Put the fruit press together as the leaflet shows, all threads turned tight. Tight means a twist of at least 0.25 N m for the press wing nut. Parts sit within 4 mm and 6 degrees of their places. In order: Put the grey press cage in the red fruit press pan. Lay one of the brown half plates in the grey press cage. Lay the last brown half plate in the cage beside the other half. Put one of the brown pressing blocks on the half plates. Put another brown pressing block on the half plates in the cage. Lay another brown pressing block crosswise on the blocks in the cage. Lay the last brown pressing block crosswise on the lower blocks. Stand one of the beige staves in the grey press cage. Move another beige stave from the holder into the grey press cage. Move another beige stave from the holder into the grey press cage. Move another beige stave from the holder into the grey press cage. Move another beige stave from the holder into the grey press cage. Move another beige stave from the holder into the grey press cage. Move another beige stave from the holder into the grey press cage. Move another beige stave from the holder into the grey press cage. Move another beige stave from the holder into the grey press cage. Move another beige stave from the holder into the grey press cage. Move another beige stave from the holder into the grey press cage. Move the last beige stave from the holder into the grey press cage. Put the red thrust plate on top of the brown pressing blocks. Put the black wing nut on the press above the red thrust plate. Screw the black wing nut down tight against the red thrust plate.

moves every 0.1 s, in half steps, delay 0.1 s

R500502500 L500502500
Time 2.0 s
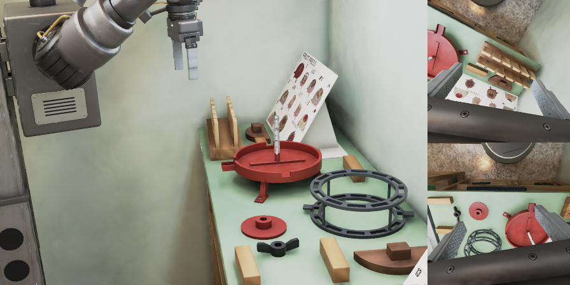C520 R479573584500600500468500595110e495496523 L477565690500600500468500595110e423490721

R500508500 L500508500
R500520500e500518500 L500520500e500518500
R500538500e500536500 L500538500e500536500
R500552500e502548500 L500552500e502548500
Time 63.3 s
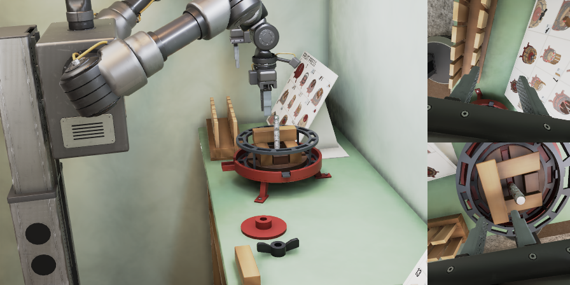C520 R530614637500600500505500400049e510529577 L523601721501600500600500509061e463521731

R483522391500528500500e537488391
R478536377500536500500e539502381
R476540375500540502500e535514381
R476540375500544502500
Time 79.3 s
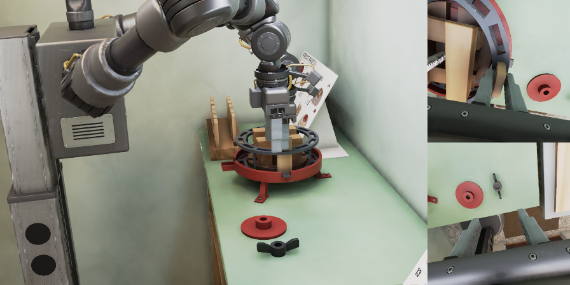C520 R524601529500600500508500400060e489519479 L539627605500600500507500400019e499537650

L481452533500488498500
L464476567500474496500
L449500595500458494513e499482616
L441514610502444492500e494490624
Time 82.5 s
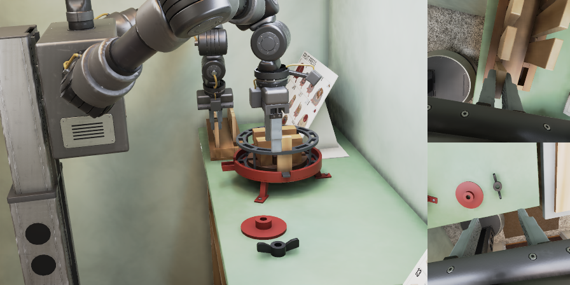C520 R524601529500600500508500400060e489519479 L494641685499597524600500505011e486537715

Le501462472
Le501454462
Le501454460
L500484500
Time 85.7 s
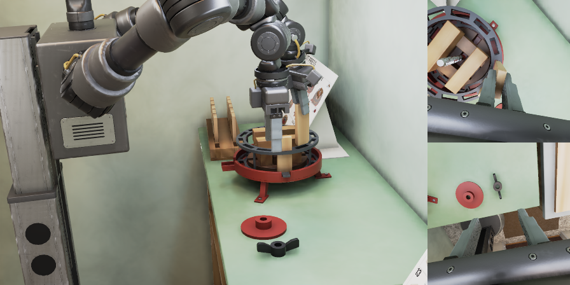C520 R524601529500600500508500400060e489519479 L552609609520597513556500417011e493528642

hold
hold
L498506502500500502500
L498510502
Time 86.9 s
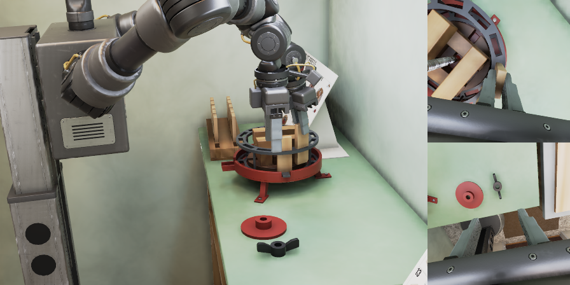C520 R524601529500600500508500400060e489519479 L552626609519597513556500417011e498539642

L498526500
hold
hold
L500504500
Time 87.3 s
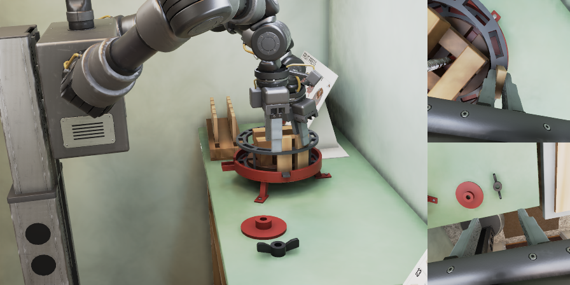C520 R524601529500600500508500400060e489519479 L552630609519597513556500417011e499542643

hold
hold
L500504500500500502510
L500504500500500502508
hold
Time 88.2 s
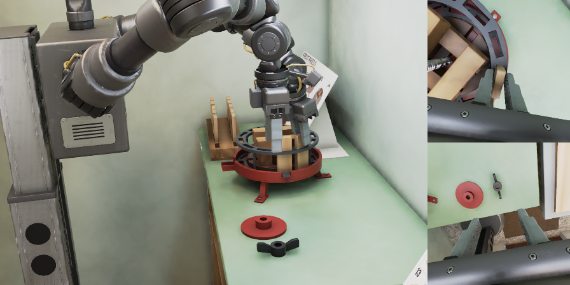C520 R525601529500600500508500400060e489519479 L552627610518597513556501417019e498540643

L487428526500496500500
L474432553500488500500
L462448583500480500500e489438590
L451468607500472500513e487442602
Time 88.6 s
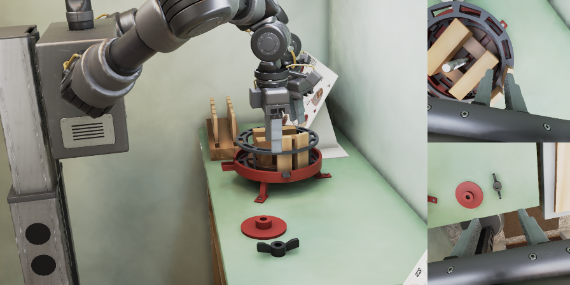C520 R524601528500600500508500400060e489519479 L547614619518597515562500422019e496529654

L445486618500464500500e485454610
L443504618500460500500e483464600
L443520616500456500500e483478596
L443528614500456502500
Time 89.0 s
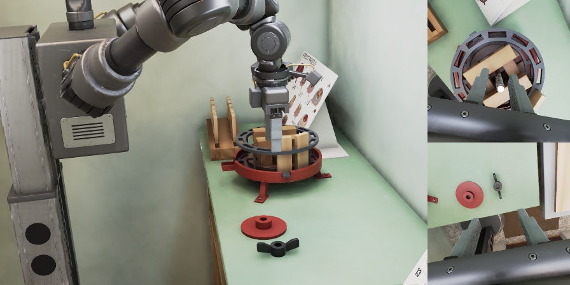C520 R524601529500600500508500400060e489519479 L536613642515597519581499441032e493521675

L443534616500454502500
L443536614502454502500
L443536612502456502500
L443534612502458500500e473516591
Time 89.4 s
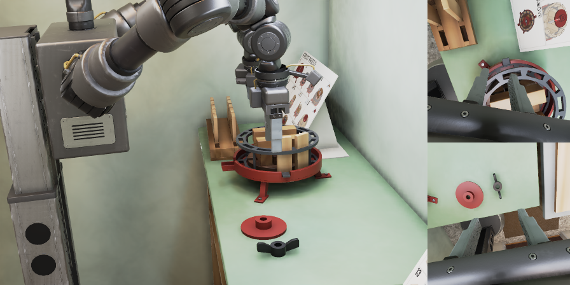C520 R524601529500600500508500400060e489519479 L523620669506597523596500473032e490524695

L445534610500460500500e467516591
L445534608500462500500e463518589
L445534608500466502500
L453530595502474502500
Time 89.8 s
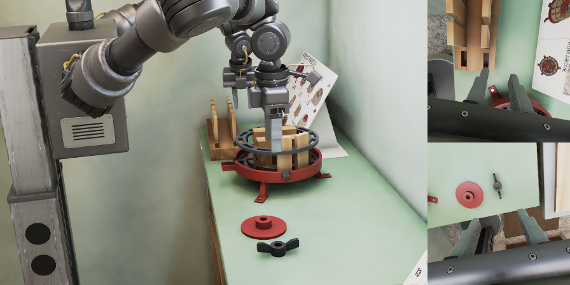C520 R524601529500600500508500400060e489519479 L513626688501597523600500496032e482528715

L466522571502484500500
L479512543502492500500
L489506518
hold
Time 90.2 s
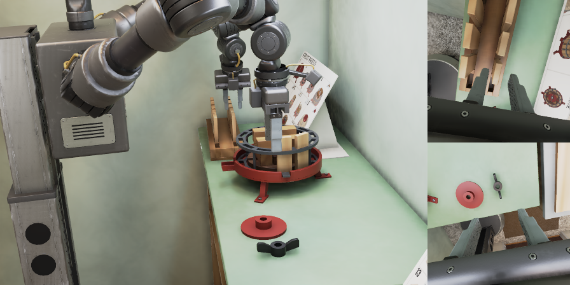C520 R524601529500600500508500400060e489519479 L508629699499597524600500504032e478530723

L500502498500500500500
hold
L500506500
L500528500
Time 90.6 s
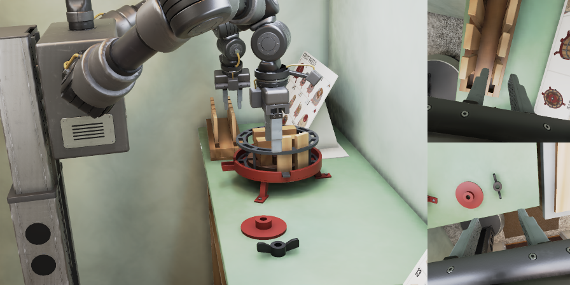C520 R524601529500600500508500400060e489519479 L508629699499597524600500504032e478531723

L500552500
L500560500
L500552500500500500468e516530496
L500532500
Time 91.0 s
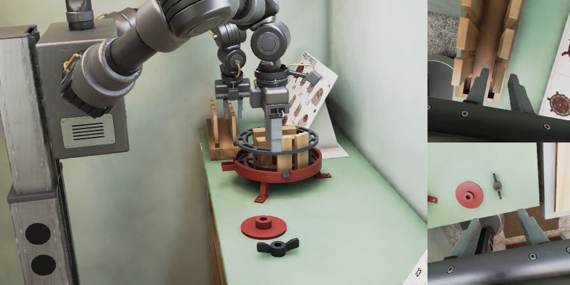C520 R525601529500600500508500400060e489519479 L508640699499597524600500504032e481538723

hold
hold
hold
L500502500
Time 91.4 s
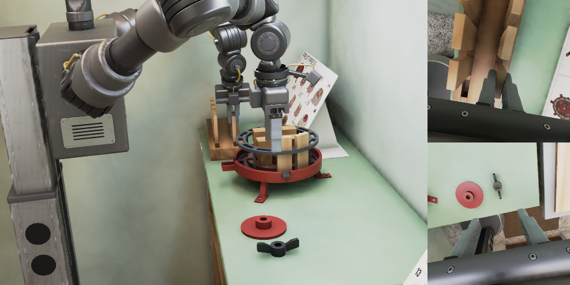C520 R524601529500600500508500400060e489519479 L508641699499597524600500504011e482538722

L500498500
L500472500
L500440500
L500404500
L500384498e460420495
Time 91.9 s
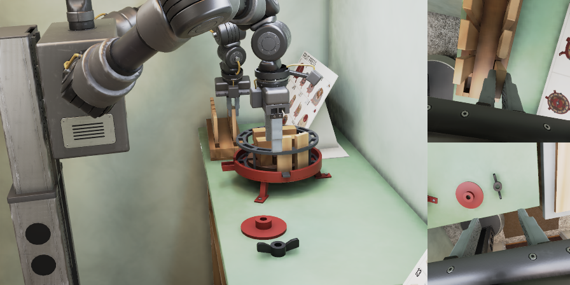C520 R524601529500600500508500400060e489519479 L508630699499597524600500504011e478531723

L504384494500504500500e459408481
L512402484500512502500e469416465
L533436461500536502500e493442454
L556466438500562500500e518468446
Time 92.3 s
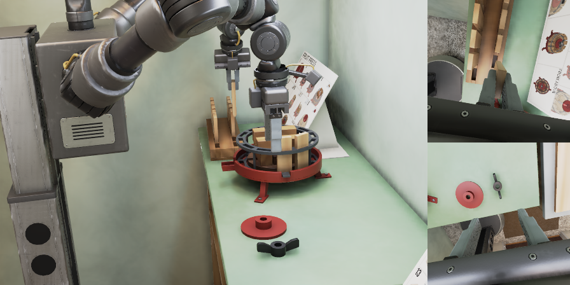C520 R524601529500600500508500400060e489519480 L511610695501597524600500493011e472515717

L568484426500582500500e527488451
L568490424500592500500e527500463
L562492428500598498500e519502473
L558492432500600498500e513498478
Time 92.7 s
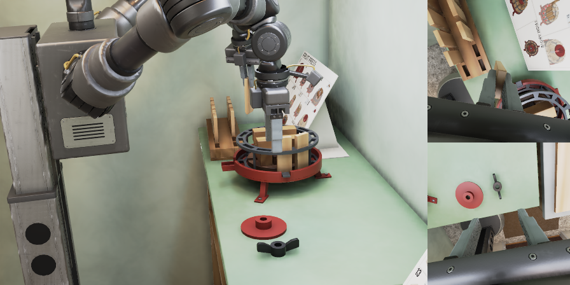C520 R525601529500600500508500400060e489519479 L525607680515597519577501436011e477514708

L554492436498600498500e508500484
L552492435498598500500
L550494437498598500500
L550494437500598500500
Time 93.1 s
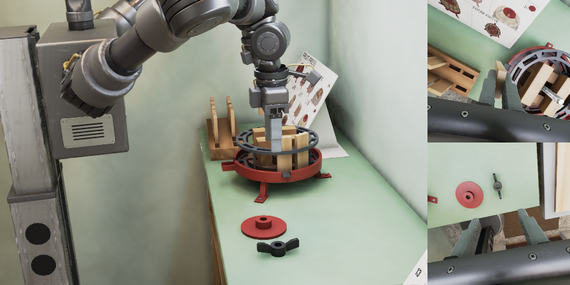C520 R524601529500600500508500400060e489519479 L536605667523597504517500401011e479514705

L548492437500600498500e515504478
L546492435498600498500e517502470
L546494435498598500500
L548496433500598500500
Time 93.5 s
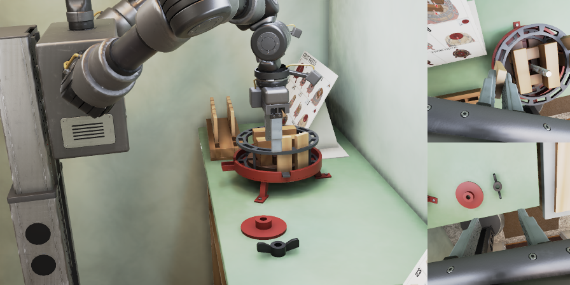C520 R524601529500600500508500400060e489519479 L545603654520597488450500414011e483515699

L550500431500600500500
L552502427498598498500e544530423
L556504424498592498500e547540407
L554510426498582498500e545544391
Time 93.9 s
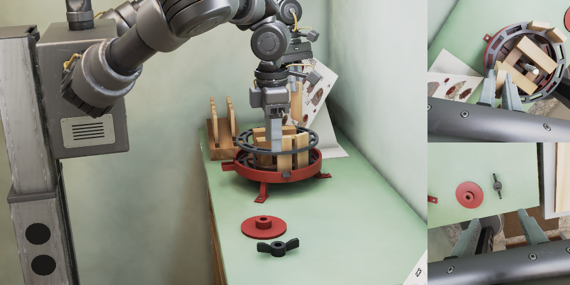C520 R524601529500600500508500400060e489519479 L556603639508597477406499465011e492521683

L542526443500558498500e537548411
L525538465500532498500e528548447
L510530486500512498500
hold
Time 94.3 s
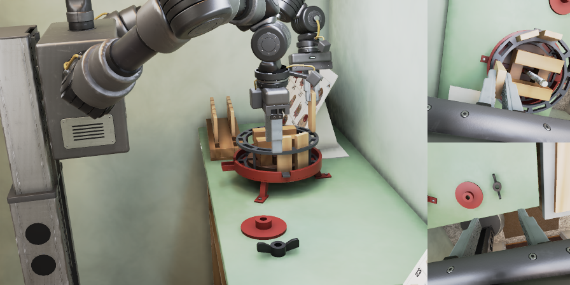C520 R525601528500600500508500400060e489519479 L562609630502597476400500493011e498529670

hold
hold
hold
hold
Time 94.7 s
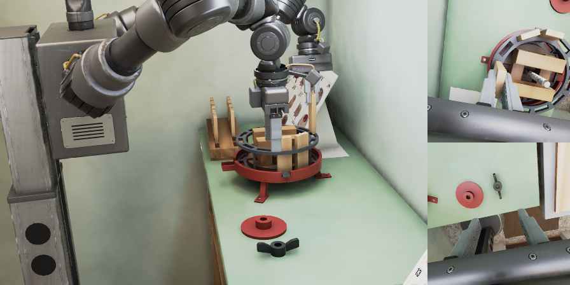C520 R524601529500600500508500400060e489519479 L562609631502597476400500493011e497529670

L500504502
L500508502
L500516502
L500526500
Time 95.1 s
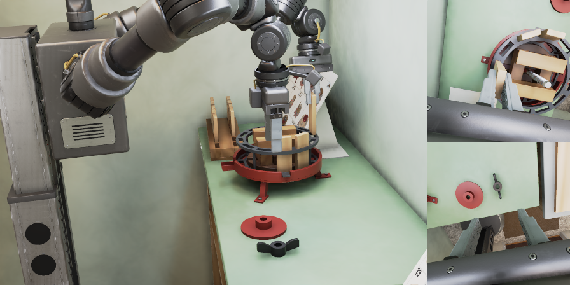C520 R524601529500600500508500400060e489519479 L562610631502597476400500493011e498530670

L500542500
L500556500
L500566500
L498568500e516548510
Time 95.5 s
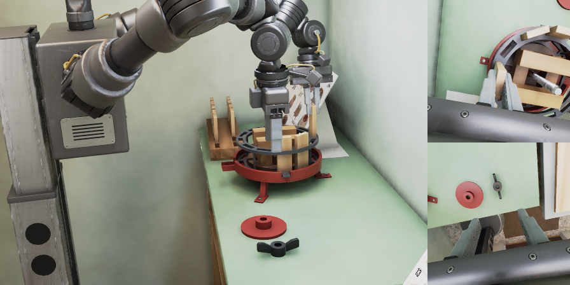C520 R524601529500600500508500400060e489519479 L562620631502597476400500493011e500536671

L498560500
L500548502
L500526502
hold
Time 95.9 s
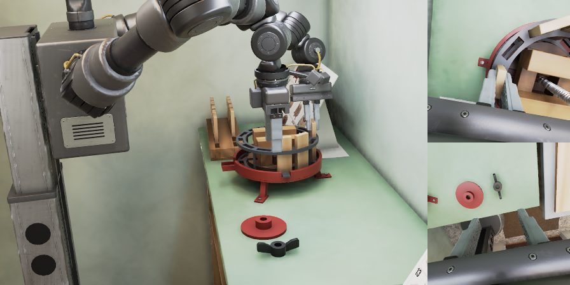C520 R525601529500600500508500400060e489519479 L562630631502597476400500493011e502543672

L500500500500500500500
hold
hold
L498502500500500500510
L498502500500500500508
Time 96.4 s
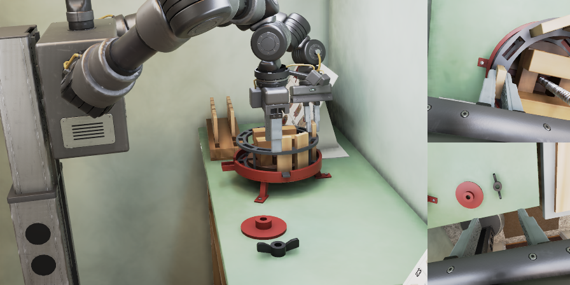C520 R524601529500600500508500400060e489519479 L562630631502597476400500493011e502543672

hold
hold
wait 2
L500488500
L500462500
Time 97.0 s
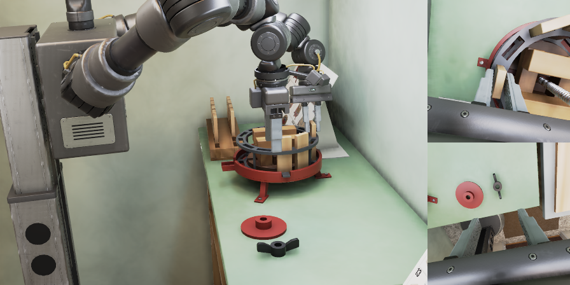C520 R524601529500600500508500400060e489519479 L562630631502597476400500493019e502543672

L494446506500496500500
L479448517500486500500
L461464539500466500500
L440488560500440502500
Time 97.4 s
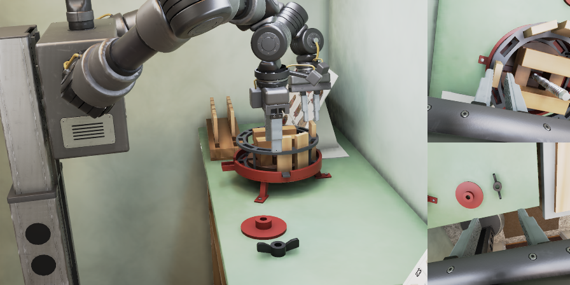C520 R524601528500600500508500400060e489519479 L560620633504597476401500486019e499534680

L430506572500422502513
L430512572500412500500
L436512566500408500500
L438512562500406500500e468500571
